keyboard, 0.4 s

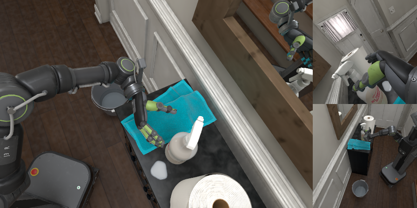R 78 560 164, 92 20 -35, -35 -1 -94, 83, tips 16 -2 113, 25 100 110, 7 102 114, -11 102 110, -29 98 91. Camera 1611, 8 92 38, 100 -9 0

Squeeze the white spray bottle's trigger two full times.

> d3 f1 l1
